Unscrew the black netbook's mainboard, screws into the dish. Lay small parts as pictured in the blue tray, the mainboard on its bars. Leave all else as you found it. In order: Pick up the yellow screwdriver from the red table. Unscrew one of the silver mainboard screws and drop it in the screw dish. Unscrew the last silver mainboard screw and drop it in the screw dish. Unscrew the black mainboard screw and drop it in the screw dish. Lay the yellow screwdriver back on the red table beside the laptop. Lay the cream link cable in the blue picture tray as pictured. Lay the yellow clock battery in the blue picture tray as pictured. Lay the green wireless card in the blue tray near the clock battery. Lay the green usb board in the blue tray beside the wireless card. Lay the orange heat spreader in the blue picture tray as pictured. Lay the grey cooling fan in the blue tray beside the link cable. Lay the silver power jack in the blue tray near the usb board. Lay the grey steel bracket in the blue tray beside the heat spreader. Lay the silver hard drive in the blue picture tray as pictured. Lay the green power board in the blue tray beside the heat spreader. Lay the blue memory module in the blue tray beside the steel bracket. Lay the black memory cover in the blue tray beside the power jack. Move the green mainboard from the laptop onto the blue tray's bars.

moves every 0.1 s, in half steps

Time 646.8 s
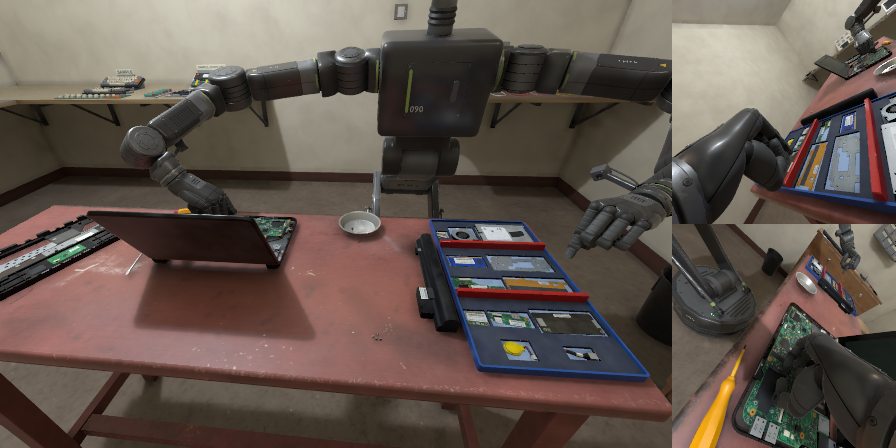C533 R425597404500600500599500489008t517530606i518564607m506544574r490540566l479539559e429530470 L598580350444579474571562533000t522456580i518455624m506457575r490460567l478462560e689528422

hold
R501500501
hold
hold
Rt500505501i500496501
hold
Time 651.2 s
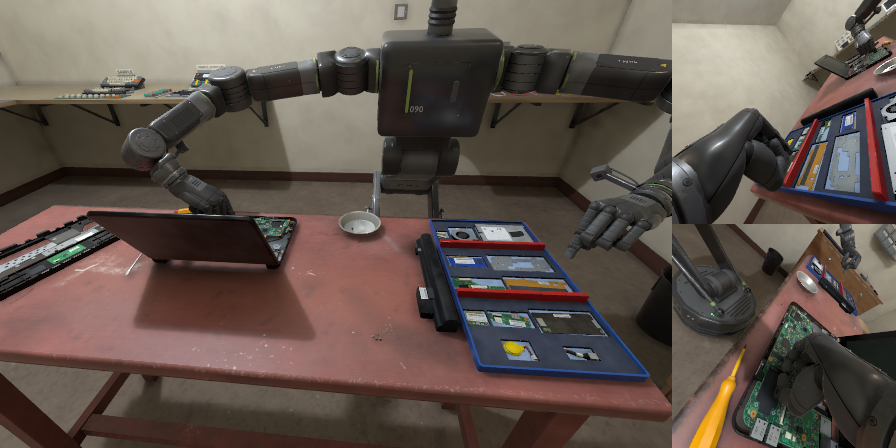C533 R425598404500600500599500489000t518537606i519554608m507545565r490542558l478541553e429530470 L598581350444579474571562533000t522456580i518455624m506457575r490460567l478462560e689528422

R500486503499500499500t503520487i504482487m500500499r500501499
R500482500499500493500
R500480500499500490500t503521486i504481485r500500499
R501478501497500491500
R501478507499500496500t504521485i505480484m500500499r500500499l500501499
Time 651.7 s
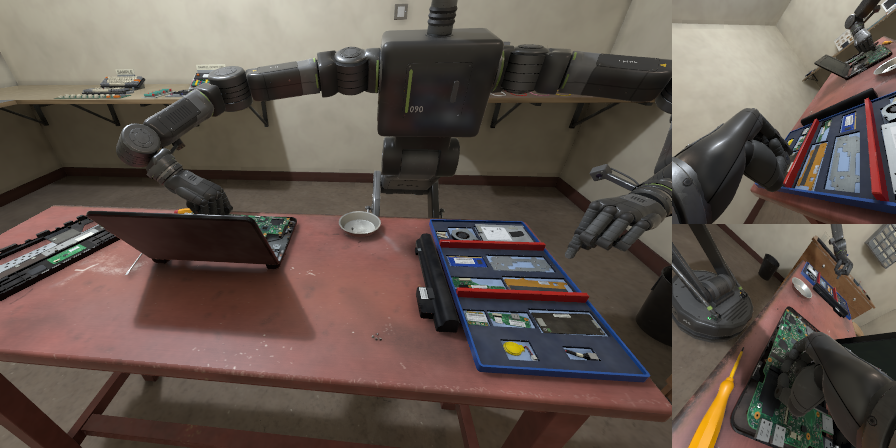C533 R425594404505600499599495489000t517537606i519555608m507545564r490543557l479541552e429530470 L598580350444579474571562533000t522456580i518455624m506457575r490460567l478462560e689528422

R502478511500500497500
R504480519
R505488523
R506494527
R505500526500500503500
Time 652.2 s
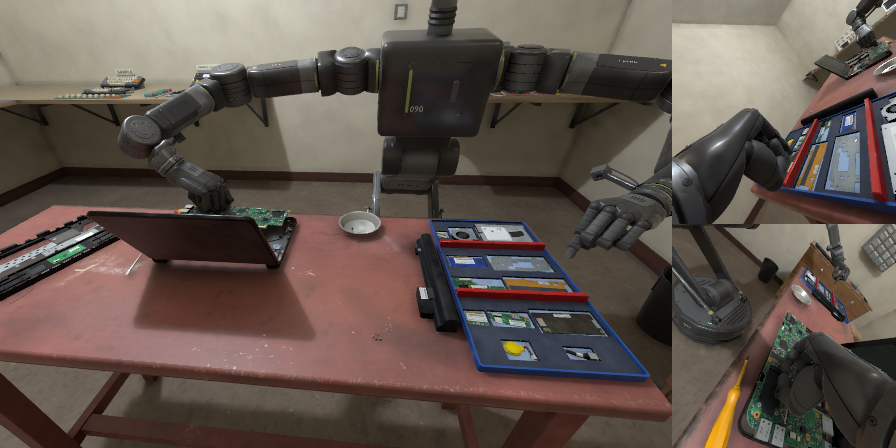C533 R426591408506600499599494489000t517537606i519555608m507545563r490543557l478542551e429528475 L598580350444579474571562533000t522456580i518455624m506457575r490460567l478462560e689528422

R504504521500500506500
R502508514501500507500
R503510509501500507500
R504510504500500506500
R503510503500500506500
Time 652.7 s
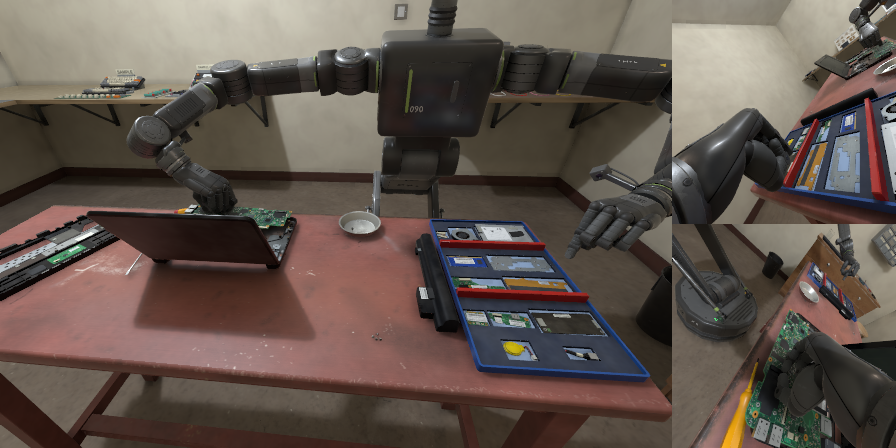C533 R426594412501600500599499489000t518537607i519554608m507545563r490543557l478542551e429527479 L598580350444579474571562533000t522456580i518455624m506457575r490460567l478462560e689528422

R501508501
R501504501
hold
hold
hold
R503498500
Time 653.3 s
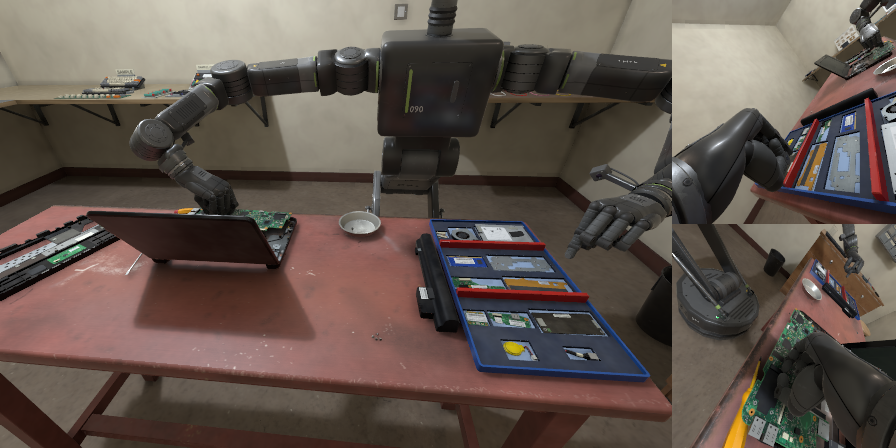C533 R426596412499600500599501489000t518537607i519554608m507545563r490543557l478542551e429527479 L598580350444579474571562533000t522456580i518455624m506457575r490459567l478462560e689528422

R503500500
R501502501
R501504501
R501496501
hold
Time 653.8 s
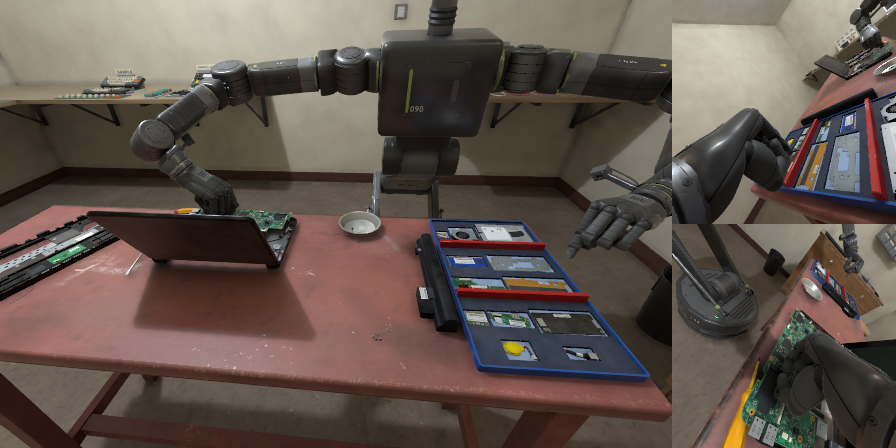C533 R426596411500600500599500489000t518537607i519554608m507545563r490543557l478542551e429527478 L598580350444579474571562533000t522456580i518455624m506457575r490460567l478462560e689528422

hold
hold
hold
hold
Rt501512493i502489492
Rt499500500i500499500
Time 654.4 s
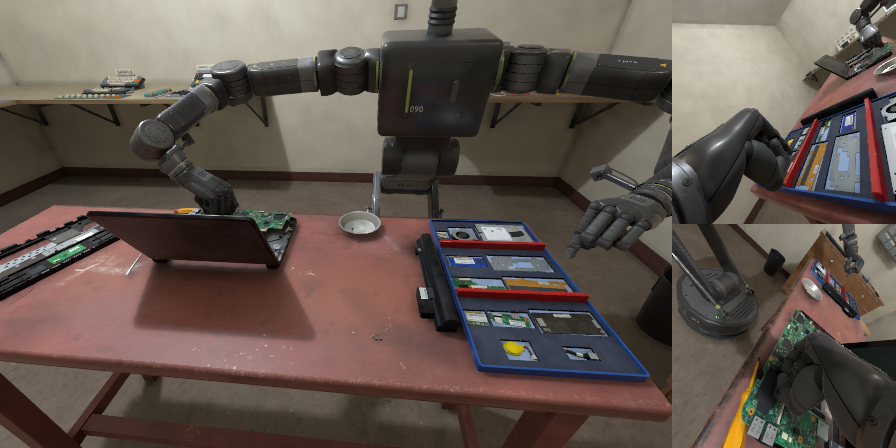C533 R426596411499600500599501489000t518537607i519554608m507545563r490543557l478542551e429527479 L598580350444579474571562533000t522456580i518455624m506457575r490460567l478462560e689528422

Rt500499500i500501500
Rt500498500i499502500
R501498501t500497500i499503500
Rt500495500i499506500m500499502r500499502l500499501
Rt500493501i499508500m500499506l500498503
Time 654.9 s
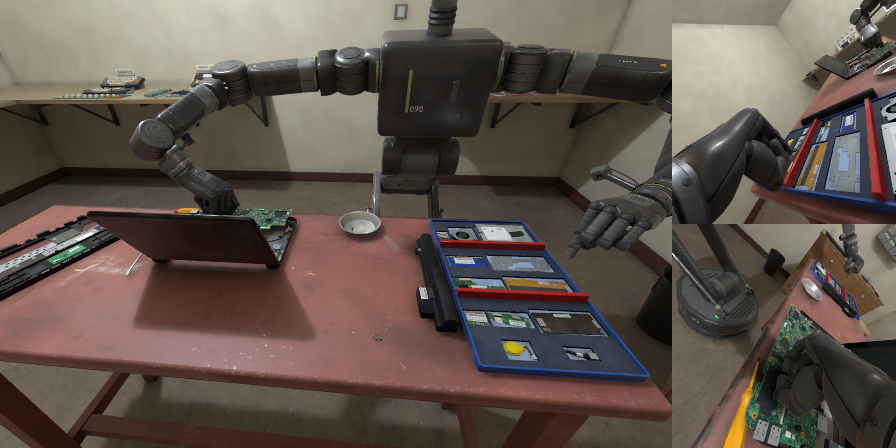C533 R426596411499600500599500489002t518534607i519557608m507544563r490542557l478542551e429527479 L598580350444579474571562533000t522456580i518455624m506457575r490459567l478462560e689528422

Rt500496500r500498506l501498506
Ri499504500m500500506r500500504l500499504
Rm500500506r500499503
Rr500500502l500500502
Rr500500502
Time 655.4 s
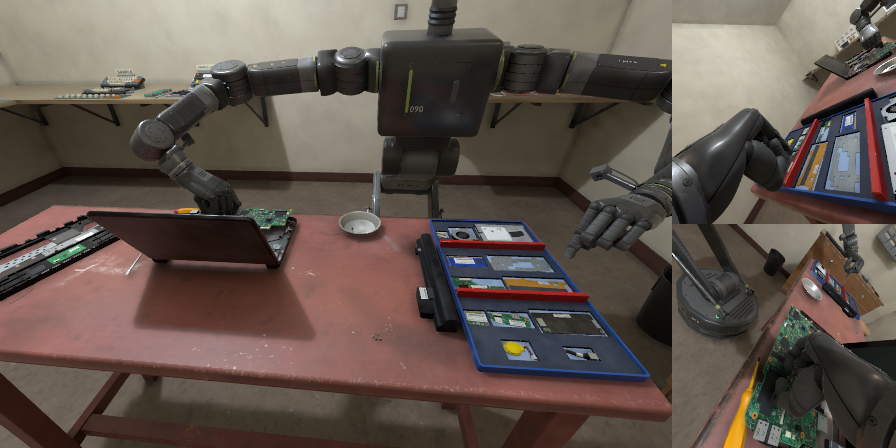C533 R426596411499600500599500489008t518530607i518564608m507543573r490541562l478540557e429527479 L598580350444579474571562533000t522456580i518455624m506457575r490460567l478462560e689528422

Rr500500502
Rr500500502l501500501
Rl501500501
R501494501r500500502
R501472501l500499501
R500454503
R500462503
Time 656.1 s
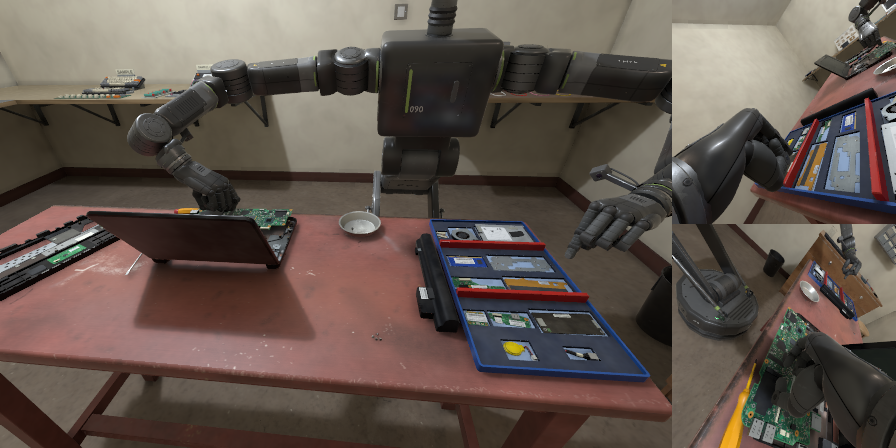C533 R426591411499600500599500489009t518530607i518564608m507543574r490541566l479539559e428526480 L598580350444579474571562533000t522456580i518455624m506457575r490460567l478462560e689528422

R501482501
hold
R501498501
hold
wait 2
Rt500497504i499504506m499500505r500499501
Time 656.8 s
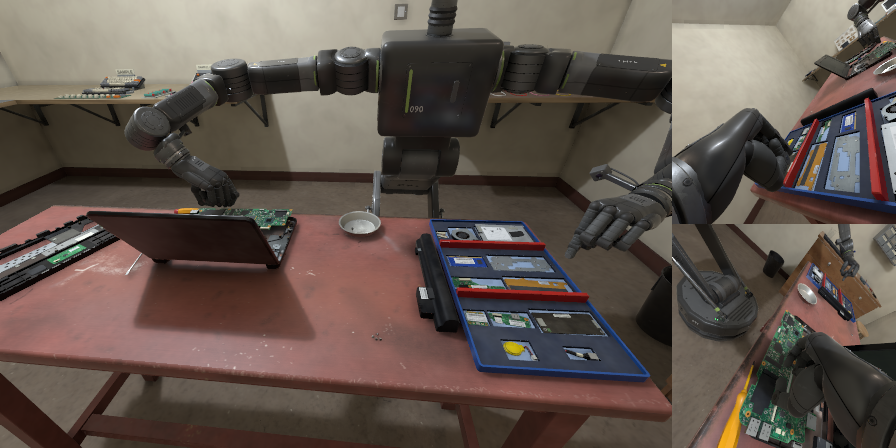C533 R426590412499600500599500489009t518530607i517564608m507543574r490541566l478539560e428526480 L598580350444579474571562533000t522456580i518455624m506457575r490460567l478462560e689528422

Rt500486514i498517515m498505523r500496511l501499504
Rt501470517i499531516m497527543r498511540l501501526
Rt499466512i501534509m499552545r495546554l497524546
Rt498472504i503520502m501554530r497566542l492559540
Rt497485499m499540509r499550519l492563518
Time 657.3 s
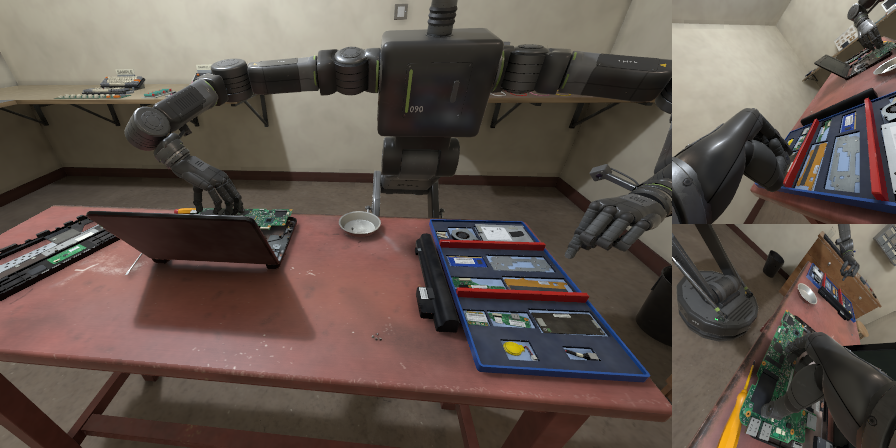C533 R426590412499600500599500489091t517492624i518603625m505593626r486588623l474575609e428526480 L598580350444579474571562533000t522456580i518455624m506457575r490459567l478462560e689528422

Rt498493498i503504499m500520500r502526500l496541499
Rt499498499r501512498l500517494
Rr500508498l500506497
Rt500499500i501501500
hold
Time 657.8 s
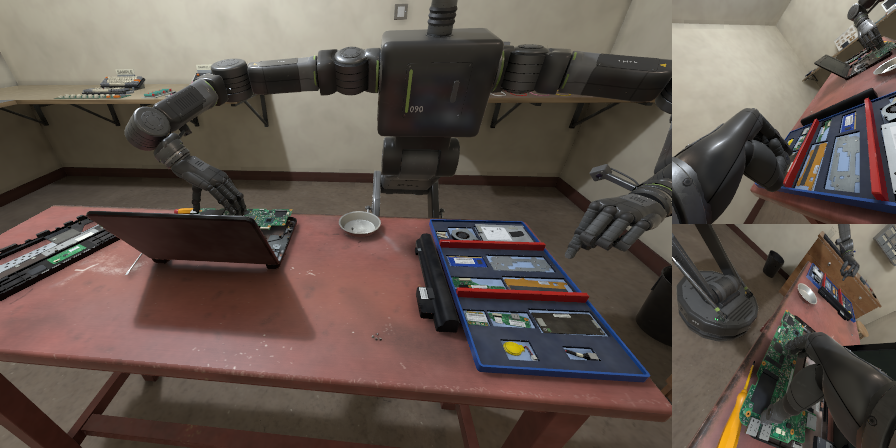C533 R426590412499600500599500489096t515488623i521606624m504606625r487607621l472604602e428526480 L598580350444579474571562533000t522456580i518455624m506457575r490460567l478462560e689528422

hold
hold
R514492500500516500500t500508501i500497501m500497500r500497500l500498501
R524486499500536500500t500509501i500495501m500494500r500495500l500497502
R523484501500554500500r500495500
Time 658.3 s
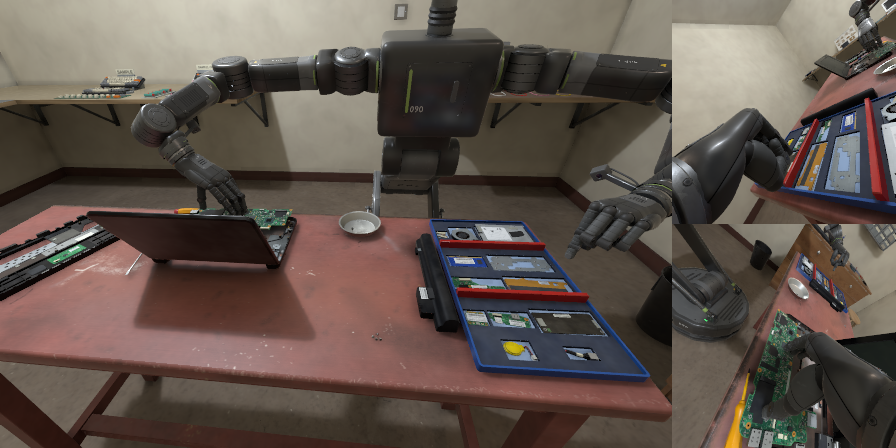C533 R429588411499600500596501473092t515495624i521602625m504602625r487603621l472602603e428525484 L598580350444579474571562533000t522456580i518455624m506457575r490460567l478462560e689528422

R516488502500564500500i500494500m500494500r500495500
R511492500500570500500t500504501i500497500m500499500r500496500l501497502
R513492499499572499500t500500501i500497500m500497500
R511492500499572499500t500499500
R511492500500572500500
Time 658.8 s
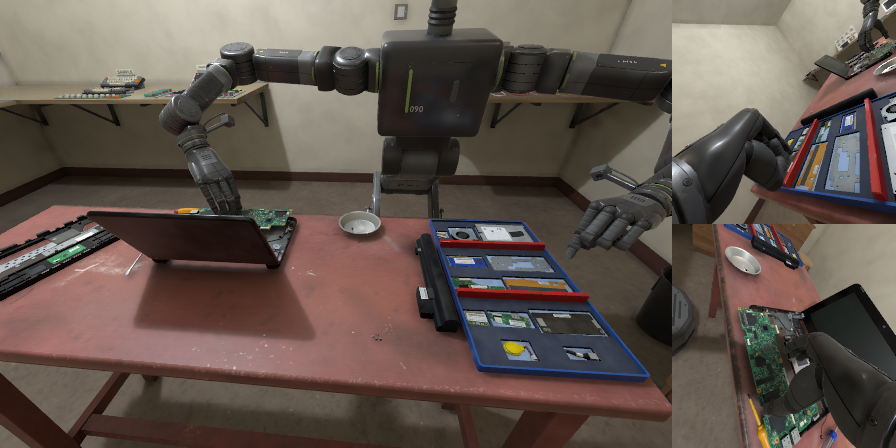C533 R432587411500600500563501422086t515497625i521597625m504598625r488598621l472599605e430518498 L598580350444579474571562533000t522456580i518455624m506457575r490459567l478462560e689528422

R511494500500572500500e514474547
R513494499499572501500
R511494500499568501500
R511494500500562500500
R513502499499554499500
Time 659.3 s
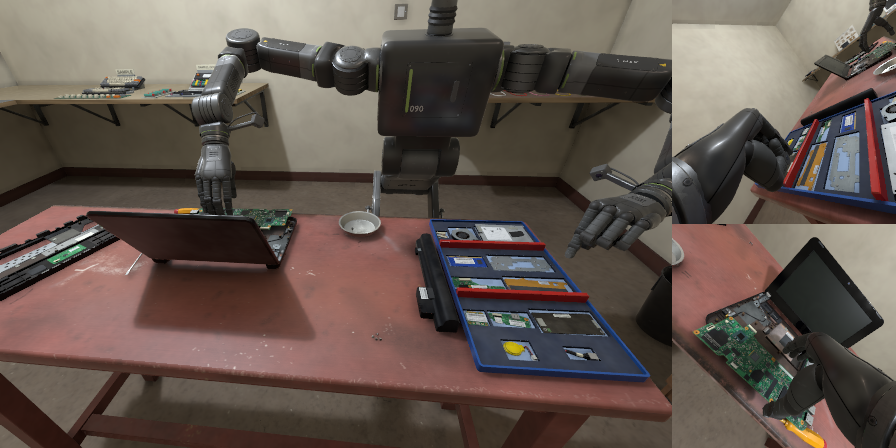C533 R434586411499600501509501400086t515496624i521597625m504598625r488598621l472599605e434510507 L598580350444579474571562533000t522456580i518455624m506457575r490459567l478462560e689528422

R511514498499542499500
R509516497499526499500
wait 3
R501498501
hold
hold
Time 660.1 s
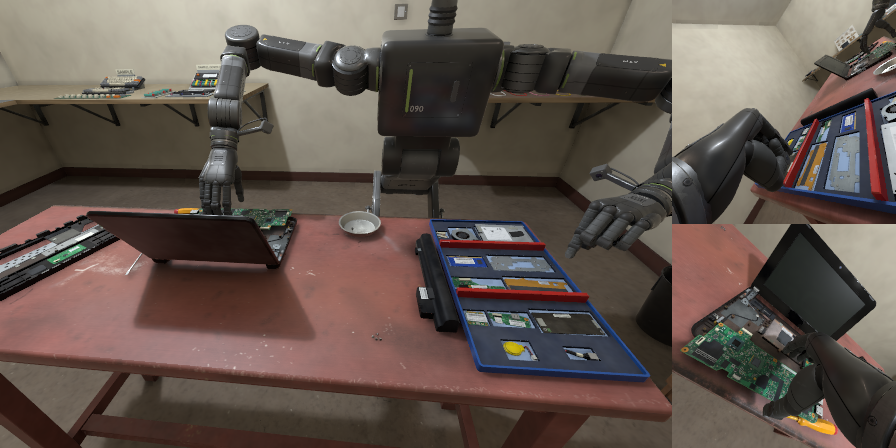C533 R436588411500600500494500400086t515496624i521597625m504598625r488598621l472599605e434508506 L598580350444579474571562533000t522456580i518455624m506457575r490460567l478462560e689528422

hold
R500502503500502500500
R498508504
R498516504501502501500
R500520503
R501520501
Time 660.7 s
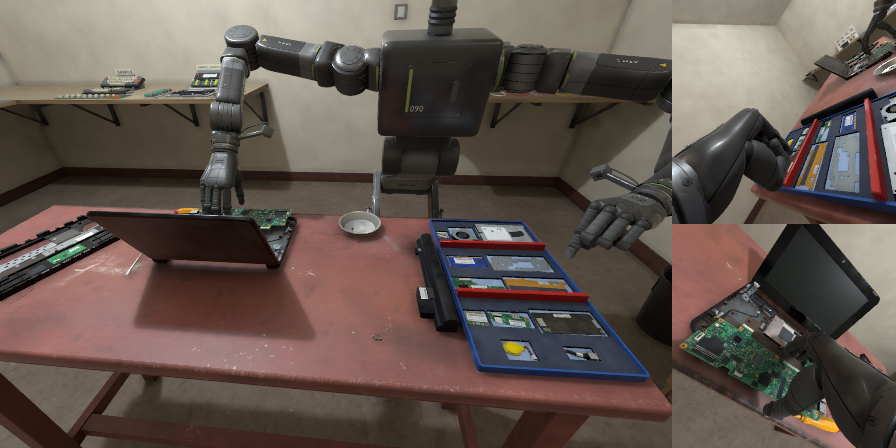C533 R435591411500600501493500400086t515496624i521597625m504598625r488598621l472599605e433508505 L598580350444579474571562533000t522456580i518455624m506457575r490460567l478462560e689528422

R501516501
R500510500
R500506500
hold
hold
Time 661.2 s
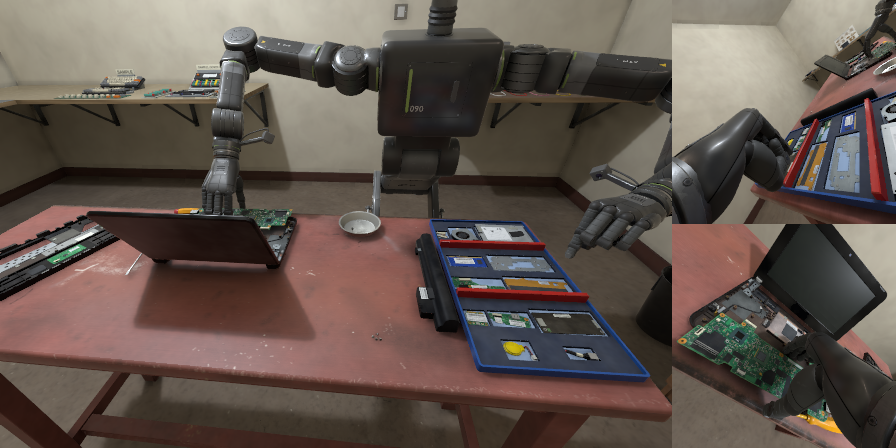C533 R435595411500600501493501400086t515496624i521597625m504598625r488598621l472599605e433509504 L598580350444579474571562533000t522456580i518455624m506457575r490459567l478462560e689528422

hold
Rt500506500i500494500m500495500r500494500l500499501
hold
Rt500506500m500495500l500498501
Rt500506500i500495500m500495500r500494500l500495502
R501498501t500506500i500494500m500495500l500495502
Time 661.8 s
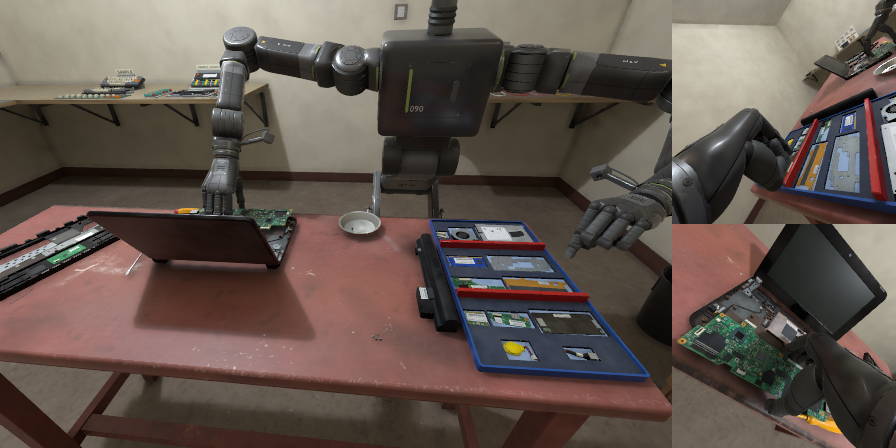C533 R435595411500600501493500400073t515503624i521591625m504592625r488592621l473595607e433509504 L598580350444579474571562533000t522456580i518455624m506457575r490460567l478462560e689528422

Rt500506500m500495500r500495500l500495502
Rt500505500i500501500m500495500r500495500l500494501
Rt499500500i500502500m500495500r500495500
Rt500504500i500497500m499500500r500499500l500495500
Rt500512500i500492500m500499500r500499500l499499499
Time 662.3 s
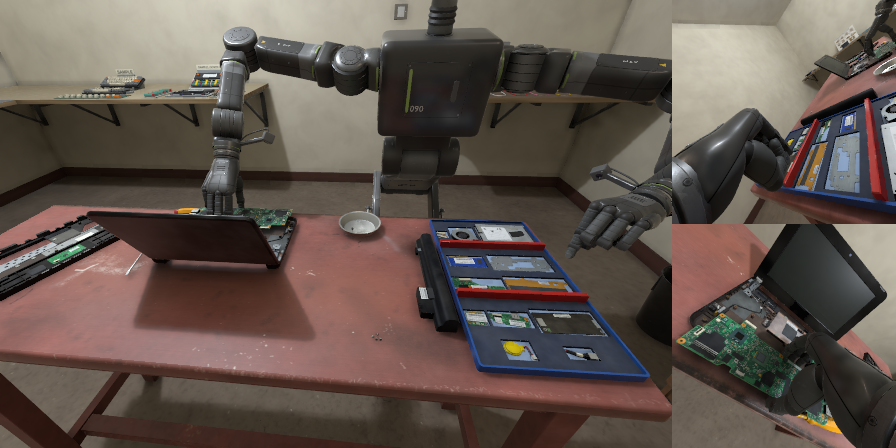C533 R435595411500600500493500400067t515505624i521589625m504586625r487586621l474583611e433509504 L598580350444579474571562533000t522456580i518455624m506457575r490460567l478462560e689528422

Rt500520499i500489500m500498500r500499500l499501498
Rt500519499m500496500r500498500
Rt500518499i500489500m500494500r500497500l499501498
hold
Rm500494499
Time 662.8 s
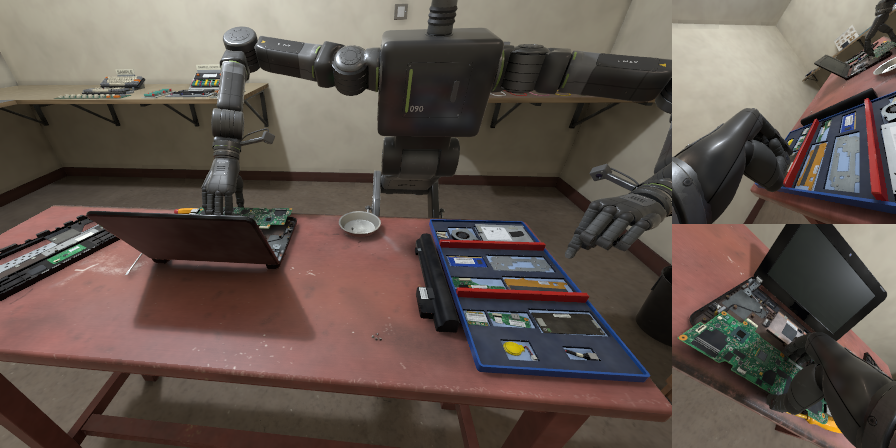C533 R435595411500600500493500400061t516510624i521586625m504586626r487588621l472583609e433509504 L598580350444579474571562533000t522456580i518455624m506457575r490460567l478462560e689528422

Rm500495499
hold
hold
R501492501
R501488501
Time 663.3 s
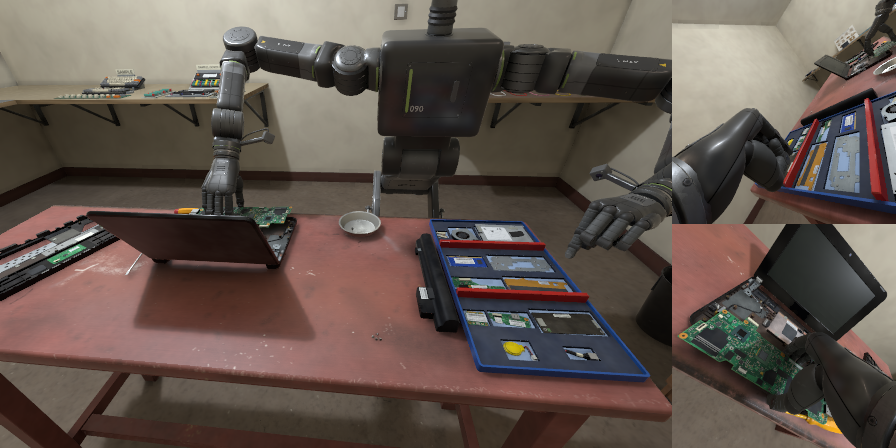C533 R435594411500600501493501400060t516510624i521586625m504585625r487588621l472583609e433509504 L598580350444579474571562533000t522456580i518455624m506457575r490459567l478462560e689528422

R501482501
R503476500t500515498i499487499m500495500r501495500l500496500
R503464500t500514498
R500454500
R501446501i500487499r500495500
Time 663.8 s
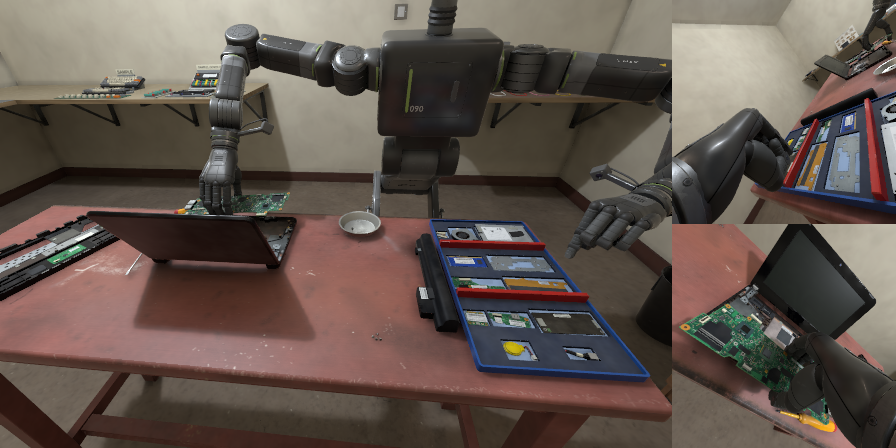C533 R435588411500600501493501400051t515516624i521583625m504580625r488585622l472579609e434507506 L598580350444579474571562533000t522456580i518455624m506457575r490460567l478462560e689528422

R501442501
R501444501e508496520
R500450500
R501468499
hold
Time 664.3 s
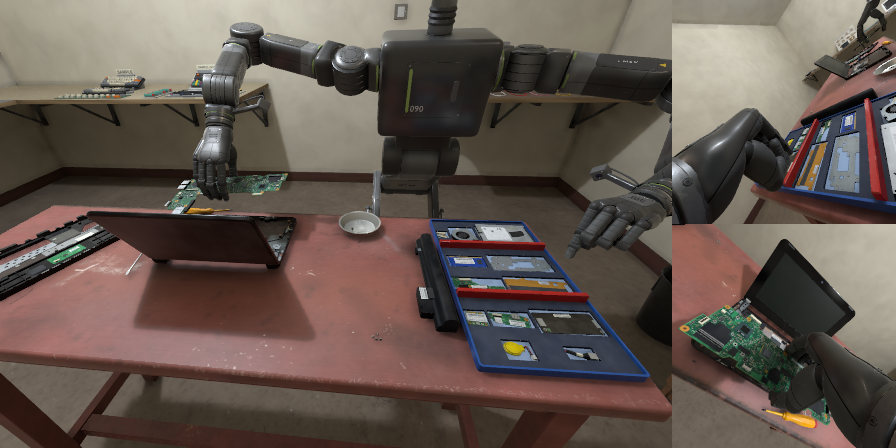C533 R435576411500600500492500400050t515516624i521583625m504580625r488585622l472579609e436506510 L598580350444579474571562533000t522456580i518455624m506457575r490459567l478462560e689528422

R501496501
hold
hold
hold
R530492488499494501500
R562486475497486500500
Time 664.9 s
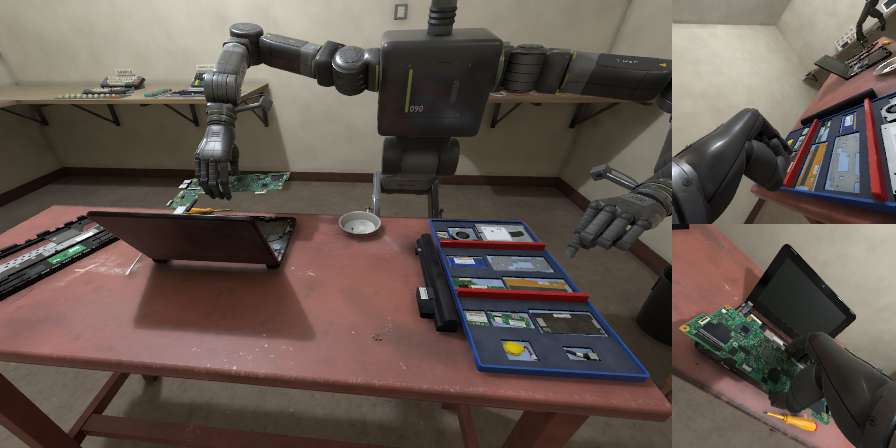C533 R439575410499600500495500400050t515516624i521583625m504580625r488585622l472579609e435506510 L598580350444579474571562533000t522456580i518455624m506457575r490460567l478462560e689528422

R589482466496476501500
R596480462497468503500
R602480462497464503500
R603480461496466501500
R600480461496466501500
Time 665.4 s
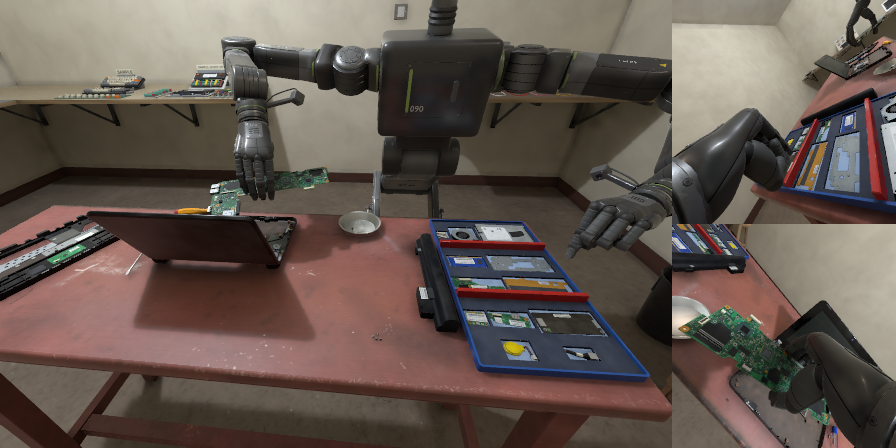C533 R463571400498600497523497403050t515516624i521583625m504580625r488585622l472579609e431513499 L598580350444579474571562533000t522456580i518455624m506457575r490460567l478462560e689528422

R600480461496466501500
R602480459496464498500
R600480461496466498500
R600482461494466500500
R602486462494466500500e510556397
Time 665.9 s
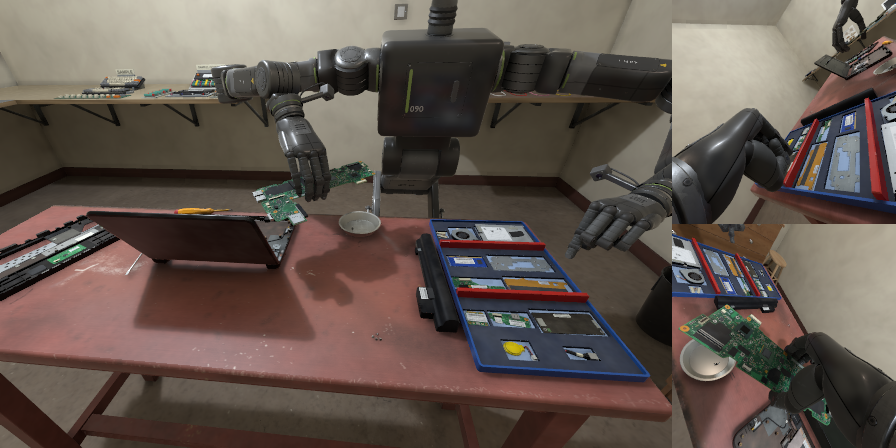C533 R489566389500600493551494414050t515516624i521583625m504580625r488585622l472579609e429528477 L598580350444579474571562533000t522456580i518455624m506457575r490459567l478462560e689528422

R602494462496466498500e520552393
R602498462496466498500t501514498m500499499r500495500e527546395
R602506462494466500500e537544397
R599510462494466500500e544540401
R599516462496464498500e550536404
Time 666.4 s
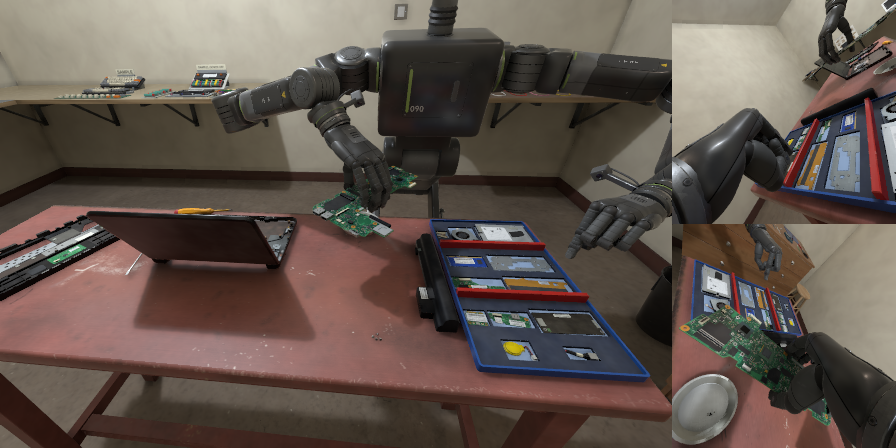C533 R515568379503599490575491434050t516516623i521582625m504580624r487584622l472579609e436540450 L598580350444579474571562533000t522456580i518455624m506457575r490460567l478462560e689528422

R599520462496464498500
R597524464496466498500
R596524462494466497500
R595526463494466497500
R597526464494466497500
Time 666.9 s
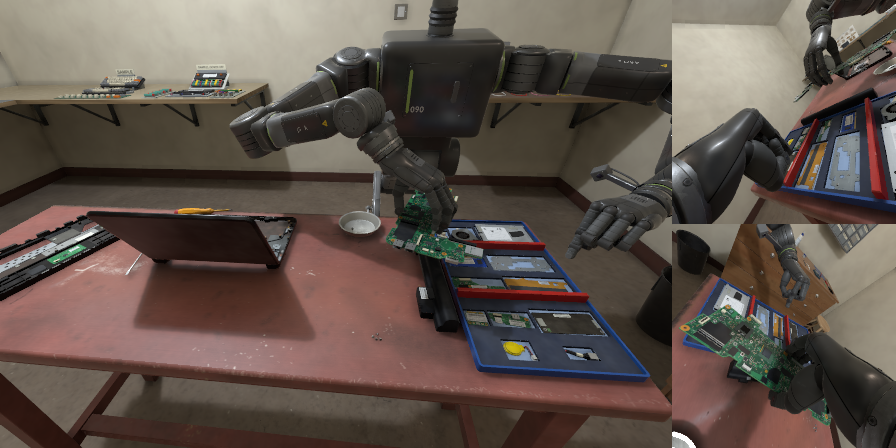C533 R541575369507599489591489461050t516516623i521582625m504580624r487584622l472579609e452549429 L598581350444579474571562533000t522456580i518455624m506457575r490459567l478462560e689528422

R595526463497466497500
R595526463497466497500
R596526462496466496500
R593526465496468496500
R569530474497476497500
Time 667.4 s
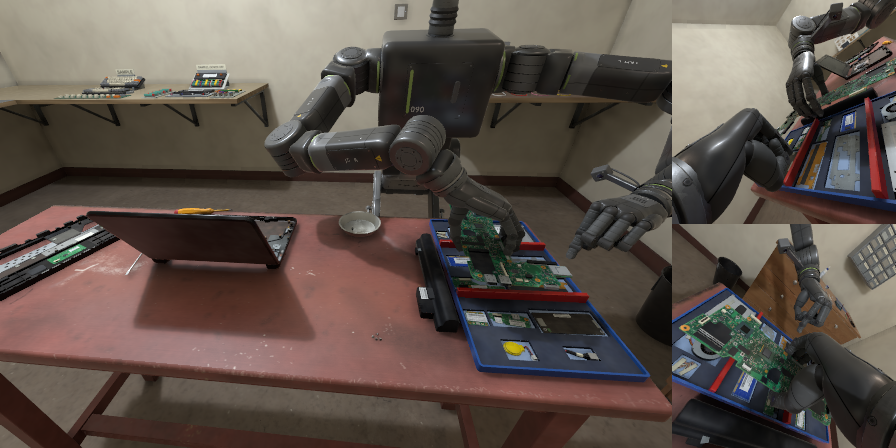C533 R565583359513599490598486489050t516516623i521582625m504580624r487584622l472579609e475554414 L598581350444579474571562533000t522456580i518455624m506457575r490460567l478462560e690528422

R543534484496484498500e547508483
R516524493
hold
hold
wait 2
Rt500513499i499488499
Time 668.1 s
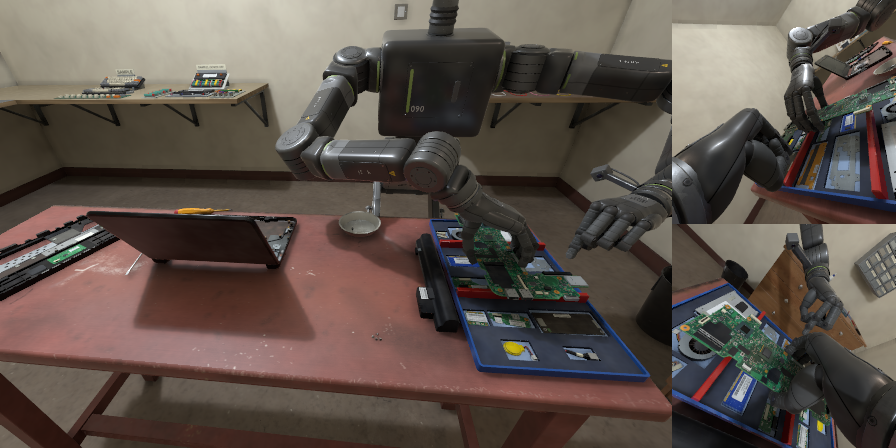C533 R569587357514598489599485494050t516516623i521582625m504580624r487584622l472579609e481555412 L598581350444578474571562533000t522456580i518455624m506457575r490460567l478462560e689528422

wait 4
R497498503
hold
R497496503
R497496503
hold
hold
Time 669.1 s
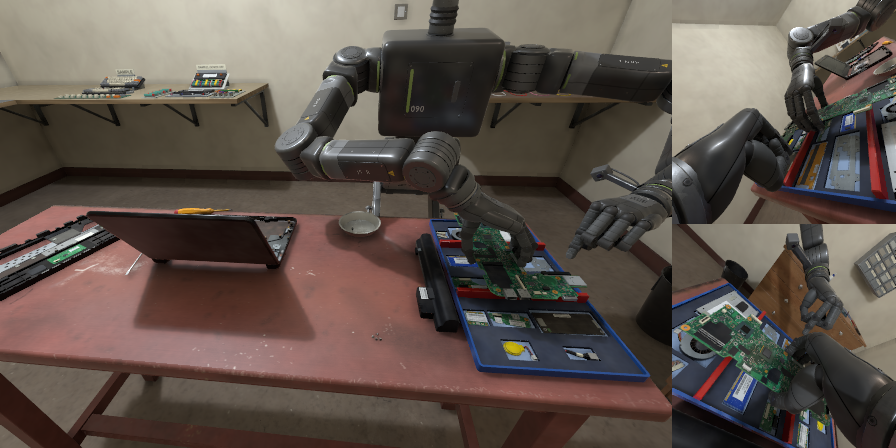C533 R568587358514598489599485494050t516515624i520582625m504580624r487584622l472579609e480555412 L598581350444579474571562533000t522456580i518455624m506457575r490459567l478462560e689528422

R496508501500498500500
R493518501
R490526501501498501500
R490522501
R494512503
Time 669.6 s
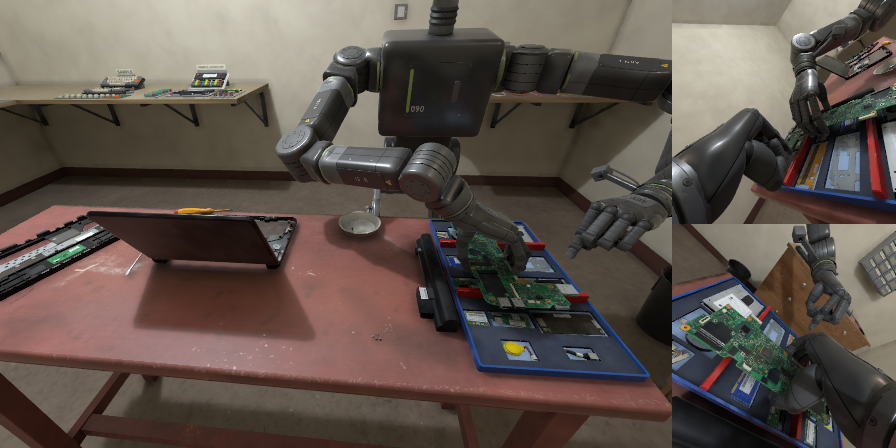C533 R567592357513599490599486495050t516515624i520582625m504580624r487584622l472579609e480557413 L598581350444579474571562533000t522456580i518455624m506457575r490459567l478462560e689528422

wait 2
R499498501
R499500501
R499504501
R499508501
R499496501
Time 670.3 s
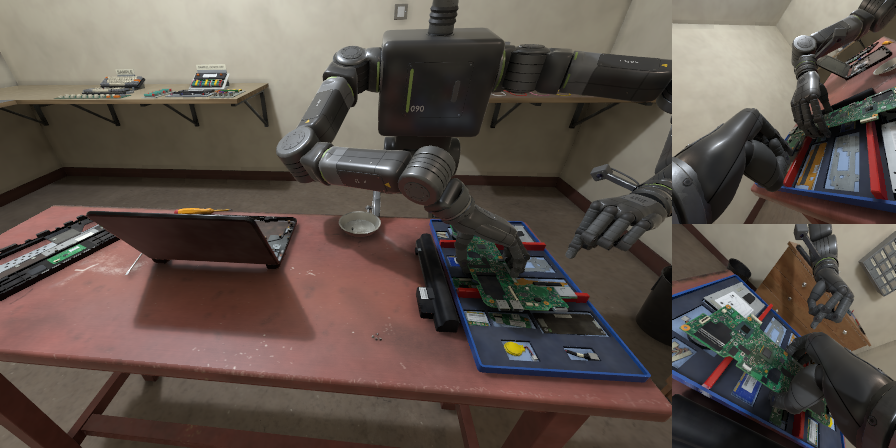C533 R567593357513599490599486495050t515516623i520582625m504580624r487584622l472579609e481557413 L598580350444578474571562533000t522456580i518455624m506457575r490460567l478462560e689528422

hold
hold
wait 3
Rt500507500i500494500r500498500
R497494503t500501500i500499500m500499500r500499500
Rt500499500i500501500m500501500r500501500l500501500
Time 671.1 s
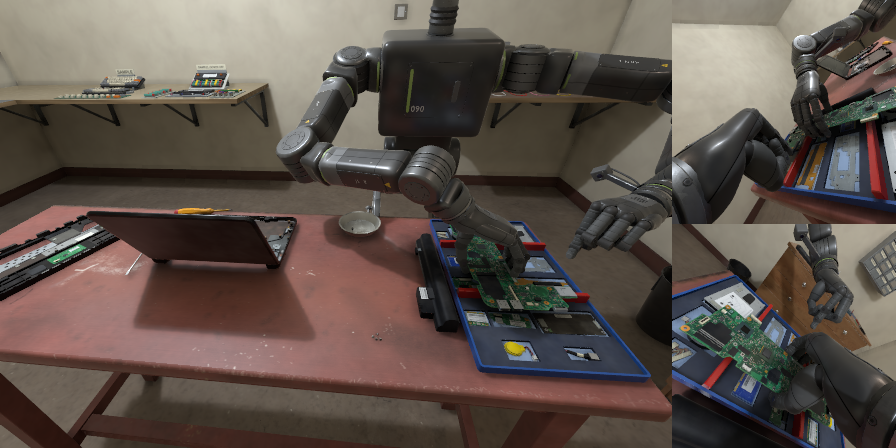C533 R567593357513599490599486495052t515514624i520583625m504580624r487584622l472579609e480557413 L598581350444578474571562533000t522456580i518455624m506457575r490460567l478462560e689528422

R499494501t500499500i500501500m500502500r500502500l500502500
Rt500499500i500502500m500503500r500503500l500503500
Rt500499500i500502500m500504500r500503500l500504500
Rt500491500i500509500m500510500r500509500l500511499
Rt500484500i500513500m500516500r500512500l500514497
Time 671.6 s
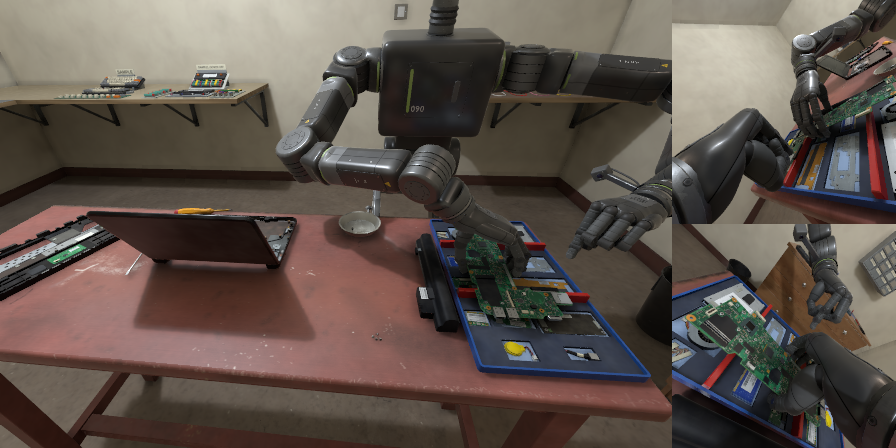C533 R567592357513599490599486495061t515510624i520587625m504586625r487589622l472585609e480557413 L598581350444579474571562533000t522456580i518455624m506457575r490459567l478462560e689528422

Ri500509500r500508500
Ri500503500m500505500r500502499
Rt500499500l500502499
hold
Rt500502500
R498486504 L495486518
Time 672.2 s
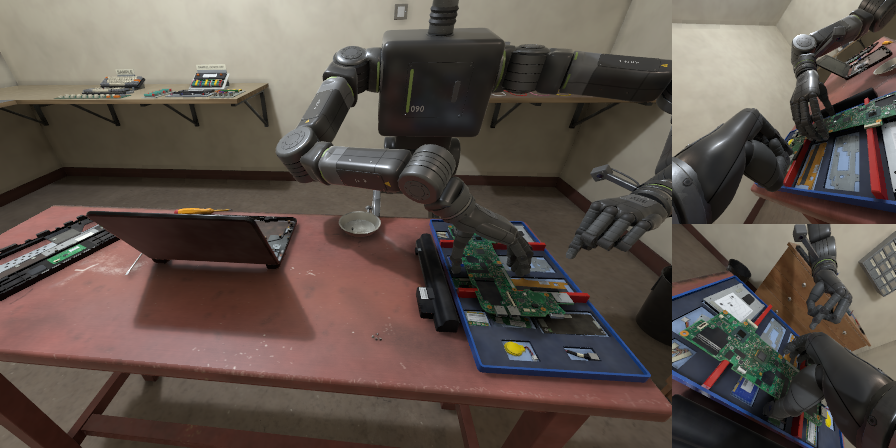C533 R567592357513599490599486495084t515497624i520596625m504596625r487596621l472596606e480557413 L598581350444579474571562533000t522456580i518455624m506457575r490460567l478462560e689528422

R498464507 L489468543
R499436520 L485450569
R499414542 L482438586
R498408565 L480438584
R499414583 L482448572
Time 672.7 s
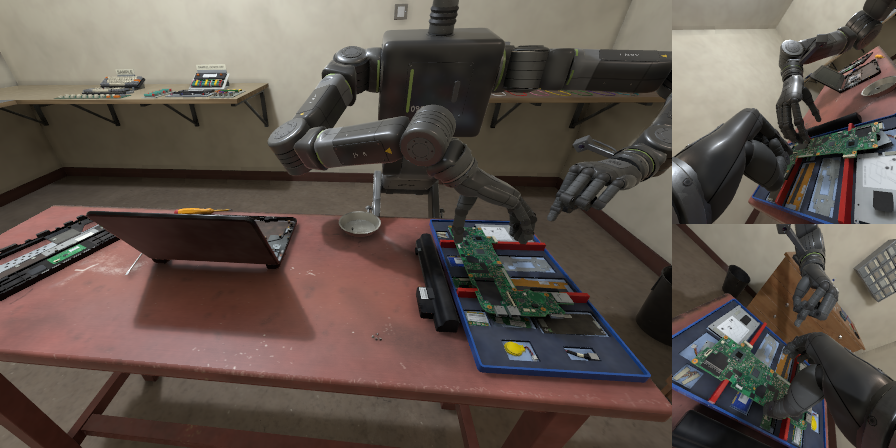C533 R567576365513599489599486495083t515498624i520596625m504596625r487596621l472596606e476551412 L595569366444578474571562533000t522456580i518455624m506457575r490460567l478462560e695522433

R499432583e467472506 L489468546
R499448572 L494484522
R498468551
R499484525
hold
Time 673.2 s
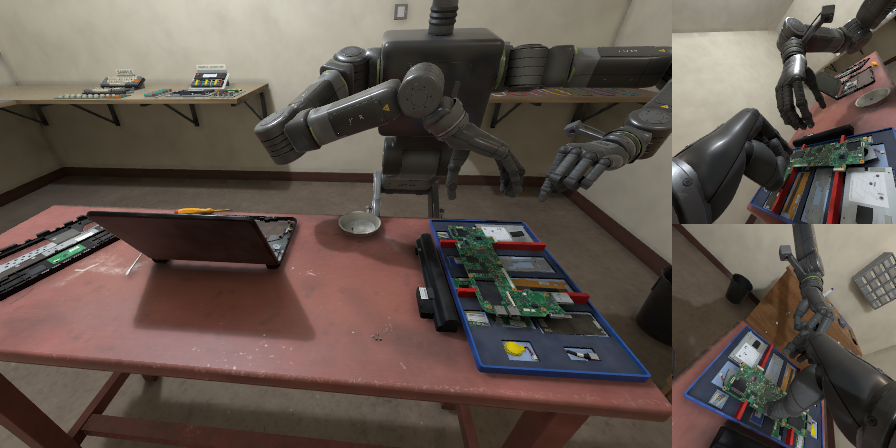C533 R567565380513599489599486495083t515498624i520596625m504596625r487596621l472596606e470547414 L594565372444579474571562533000t522456580i518455624m506457575r490460567l478462560e697520436

hold
hold
hold
hold
hold
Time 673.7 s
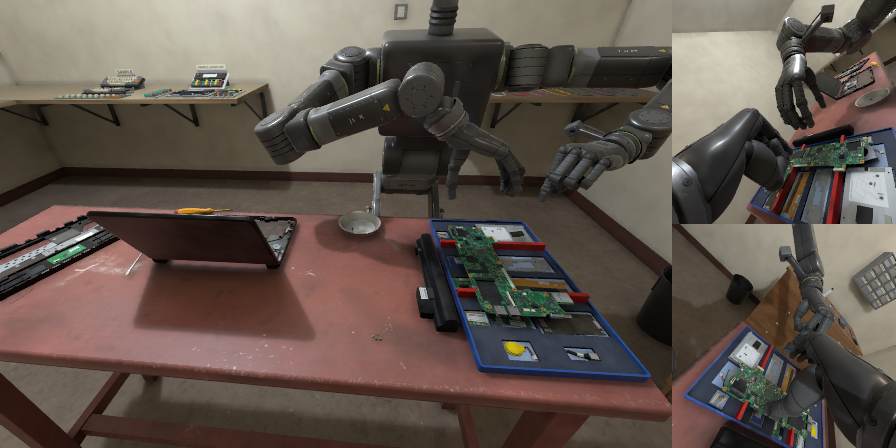C533 R567565380513599490599486495083t515498624i520596625m504596625r487596621l472596606e470547414 L594565372444579474571562533000t522456580i518455624m506457575r490460567l478462560e697520436

L497498503
hold
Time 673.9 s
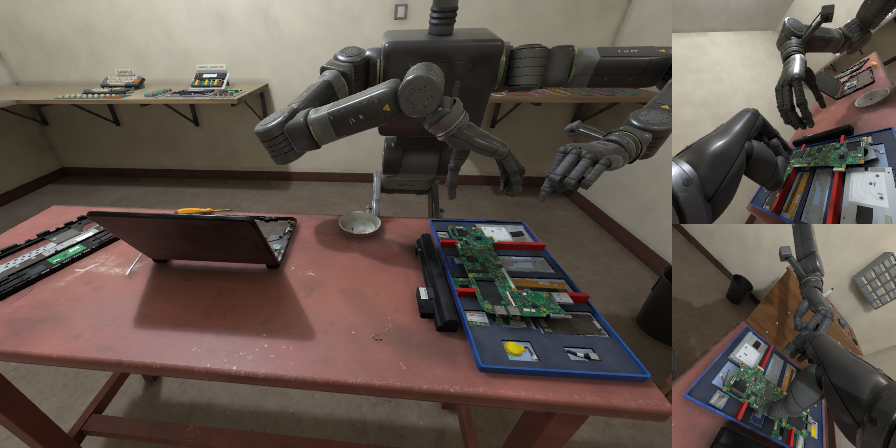C533 R567565380513599490599486495083t515498624i520596625m504596625r487596621l472596606e470547414 L594565372444579474571562533000t522456580i518455624m506457575r490460567l478462560e697520436

hold
hold
hold
hold
hold
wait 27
done
